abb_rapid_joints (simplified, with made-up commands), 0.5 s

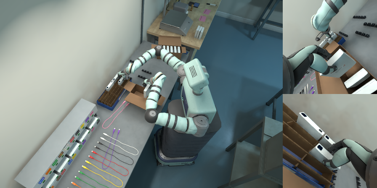R joints 72 76 -68 100 78 -84 106, 574 -362 95, 1 3 -100, 84 -53 -1, 18, tips 13 24 105, 20 54 106, 5 54 105. L joints 105 14 -64 103 97 -108 114, 360 -174 215, -4 -1 -100, -86 51 3, 18, tips 13 -24 104, 20 -54 105, 5 -54 105. Torso joints 237. Base. Camera 492 697 1348, -6 -58 -81, -100 5 3
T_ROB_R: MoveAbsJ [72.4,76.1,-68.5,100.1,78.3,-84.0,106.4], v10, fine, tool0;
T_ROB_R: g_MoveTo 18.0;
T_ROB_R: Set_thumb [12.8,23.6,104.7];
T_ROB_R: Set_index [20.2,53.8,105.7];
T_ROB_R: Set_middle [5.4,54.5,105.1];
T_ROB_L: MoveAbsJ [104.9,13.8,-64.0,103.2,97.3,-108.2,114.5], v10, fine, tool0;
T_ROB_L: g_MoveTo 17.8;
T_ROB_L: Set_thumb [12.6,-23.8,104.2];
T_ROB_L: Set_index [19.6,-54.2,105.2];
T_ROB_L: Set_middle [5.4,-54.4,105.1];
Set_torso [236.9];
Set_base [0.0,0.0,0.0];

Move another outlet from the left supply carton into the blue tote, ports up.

T_ROB_R: MoveAbsJ [72.3,76.2,-68.5,100.0,78.2,-83.8,106.2], v10, fine, tool0;
T_ROB_R: g_MoveTo 26.2;
T_ROB_R: Set_thumb [12.7,18.3,104.9];
T_ROB_R: Set_index [20.3,59.5,105.8];
T_ROB_R: Set_middle [5.4,60.0,105.2];
T_ROB_L: MoveAbsJ [93.9,25.6,-53.5,106.9,94.7,-98.0,107.4], v150, fine, tool0;
T_ROB_L: g_MoveTo 3.3;
T_ROB_L: Set_thumb [13.7,-37.9,100.2];
T_ROB_L: Set_index [18.8,-47.3,103.2];
T_ROB_L: Set_middle [5.2,-48.5,102.9];
